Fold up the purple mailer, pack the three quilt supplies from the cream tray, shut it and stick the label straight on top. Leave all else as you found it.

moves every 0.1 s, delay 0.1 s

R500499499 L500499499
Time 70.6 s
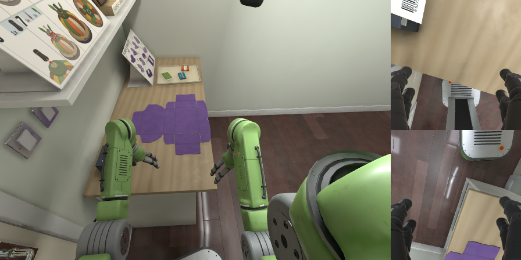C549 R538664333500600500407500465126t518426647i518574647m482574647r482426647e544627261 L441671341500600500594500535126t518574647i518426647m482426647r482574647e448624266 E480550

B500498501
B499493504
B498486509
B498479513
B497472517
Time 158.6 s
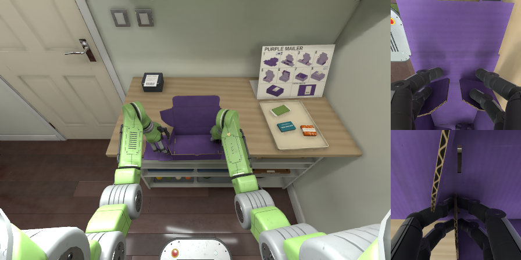C553 R531683376499595532400500496000t518494647i518507646m482508646r482494645e545636282 L465679365531595508497493600042t519534646i518476645m482456651r482528646e450630285 E500553

L526499502500499506500t500514501i500476502m500495494r500525501
L529499502500499507500t500518501i500474502m500485496r500532501
L526499501500500506500i500488500m500488497r500523498
L520500501499500504500t500504500m500490499r500516498
L515501501499500503500t500501500
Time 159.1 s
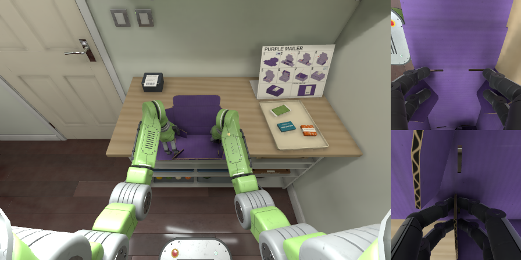C553 R531683377499595532400500496000t518494647i518507646m482508646r482494645e545636282 L477678366520598508497493600079t519548647i518453647m482451644r482555646e457629285 E500553

L513501501500500502500r500504500
L510501500t500506500i500494500m500492501r500506500
L504501500500500501500t500509500i500491500m500488501r500509499
L500501499r500508499
L499500499m500493500
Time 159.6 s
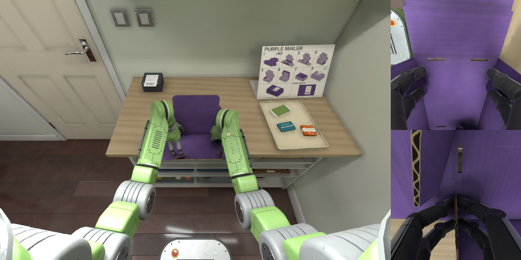C553 R531683377499595532400500496000t518494647i518508646m482508646r482494645e545636282 L482678366517598508497493600093t519555647i518446647m482440646r482562646e459629286 E500553

L497489499500497500500t500490500i500507500m500509501r500493501
L495470500500492501500t500486500i500511500m500514501r500486501
L495462500500487502500t500490500i500511500m500513501r500485501
L497469500499482502500t500497500i500511500m500512500r500487500
L497481500498478502500i500512500m500512500r500488500
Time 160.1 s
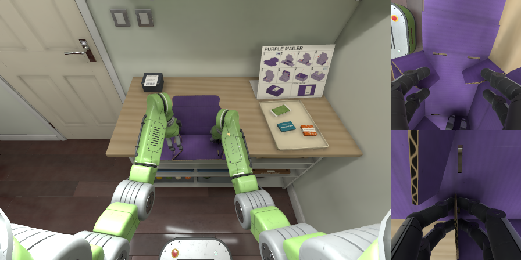C553 R531683377499595532400500496000t518494647i518507646m482508646r482494645e545636282 L480666365514598511482492598074t519544647i518454647m482451647r482550647e459627286 E500553

L497492500497476501500t500499500i500512500m500512500r500488500
L498498500496474501500t500495500i500512500m500512500r500488500
L498499501496473501500t500492500i500505500m500511500r500488500
L498499500496474501500t500489500i500505500m500505500r500495500
L498499499496474500500t500488500m500505500r500495500
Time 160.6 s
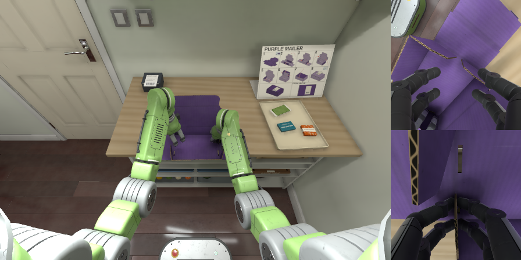C553 R531683376499595532400500496000t518494647i518507646m482508646r482494645e545636282 L478663365507599510439496579053t519538647i518469647m482469647r482533647e460626287 E500553

L498499500496474500500t500497499i500508498m500507498r500494499
L497499501496474501500t500487496i500523493m500524493r500476493
L497499500496473501500t500497500i500503500m500503500r500497500
L498499500497473501500t500488498i500510497m500511497r500488497
L498499500497474501500t500504502i500488503m500488503r500511503
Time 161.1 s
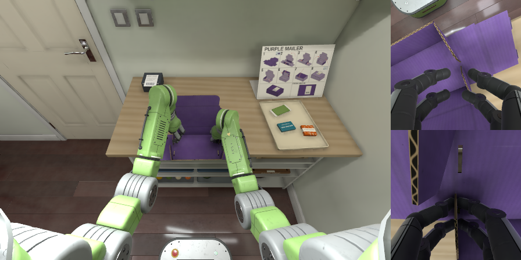C553 R531683376499595532400500496000t518494647i518507646m482508646r482494645e545636282 L476662365502600505408500539026t519525645i518482644m482482644r482519644e461624290 E500553

L497499500496474501500t500504501
L497499500496477500500
L498500500498482500500i500495501r500504501
L500500501499489501500
L500500500
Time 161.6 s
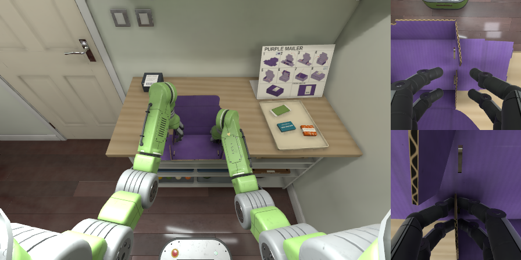C553 R531683376499595532400500496000t518494647i518507646m482508646r482494645e545636281 L475662364500600501400500499039t519528646i518473647m482472646r482528646e461623292 E500553

hold
hold
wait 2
L501500501
L502501501
L502501501
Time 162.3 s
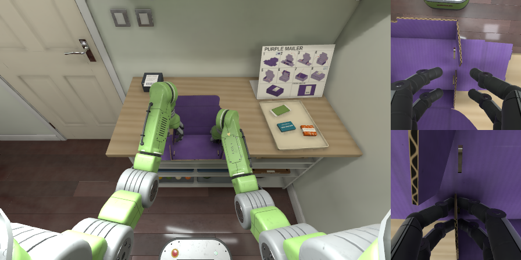C553 R531683376499595532400500496000t518494647i518507646m482508646r482494645e545636282 L475661364499600500400499497039t519528646i518472647m482472646r482528647e462623293 E500553

hold
hold
L498513502500500499500
L497526503t500498500i500503500m500502500r500497500
L497530502i500505499m500504499r500496499
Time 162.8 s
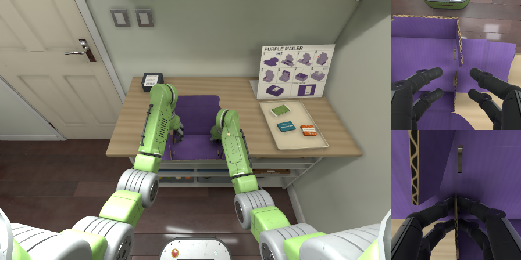C553 R531683377499595532400500496000t518494647i518508646m482508646r482494645e545636282 L474666365500600500400500498039t519528646i518472647m482472646r482528647e461624293 E500553

L498529501500501500500t500493498i500511497m500510497r500489497
L499524501t500499500i500502500m500501500r500498500
L500517500t500495499i500507499m500507499r500493499
L501509500t500502501i500495502m500496502r500504502
Lr500504501
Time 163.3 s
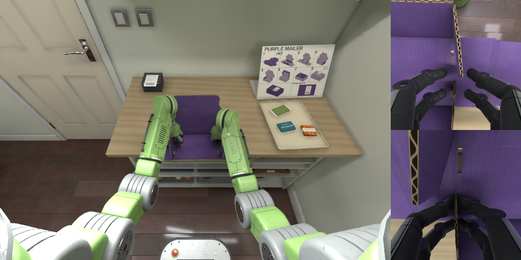C553 R531683376499595532400500496000t518494647i518507646m482508646r482494645e545636281 L474678365500600499400500498025t519522645i518481645m482479645r482520645e461629291 E500553

hold
Lt500498500i500503500m500502500r500497500
Lt500496500i500506500m500505500
Lt500496500r500495500
Lt500496500i500505500m500505500r500495500
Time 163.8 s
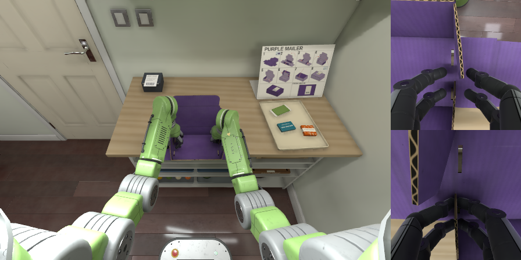C553 R531683376499595532400500496000t518494647i518507646m482508646r482494645e545636282 L474678365500600500400500498026t519522646i518480647m482479646r482521646e461629291 E500553

Lt500496500i500506500m500505500r500495500
Lt500496500i500506500m500505500r500495500
Lt500496500i500506499m500505500r500495500
Lt500496500i500506499m500505500r500495500
Lt500496500i500505500m500505500r500495500
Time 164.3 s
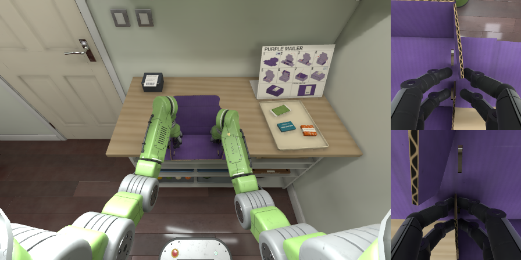C553 R531683376499595532400500496000t518494647i518507646m482508646r482494645e545636282 L474678365500600500400500498011t519515646i518488646m482486647r482514647e461629291 E500553

Lt500496500i500504500m500505500r500495500
Lt500496500i500504500m500505500r500495500
Lt500496500i500505500m500505500r500495500
Lt500496500m500505500r500495500
Lt500498499i500504498m500504498r500496498
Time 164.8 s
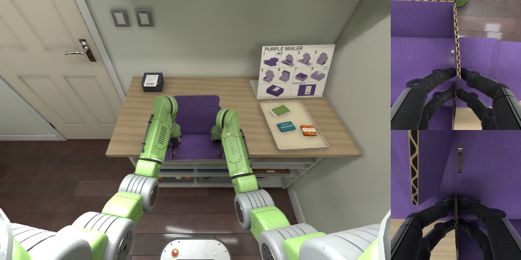C553 R531683376499595532400500496000t518494647i518507646m482508646r482494645e545636282 L474678365500600500400500498001t519510647i518493647m482491647r482508647e461629291 E500553

Lt500493497i500511494m500512494r500488494
Lt500489494i500518490m500518490r500482490
Lt500487493i500518490m500519489r500481489
Lt500488494m500519490r500481490
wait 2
L501503501
L502506501
L503508502
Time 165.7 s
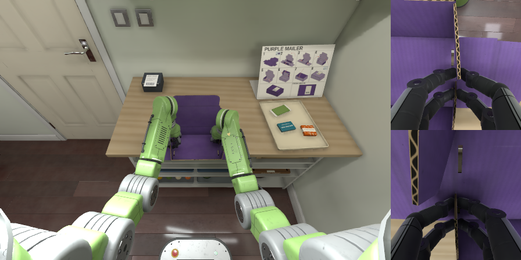C553 R531683376499595532400500496000t518494647i518508646m482508646r482494645e545636282 L474679366500600500400500498000t519509646i518495646m482493646r482506646e461629291 E500553

L503511502
L503513502
L502515502
R500509498498501500500 L502516501
R499504498498503500500 L502515500
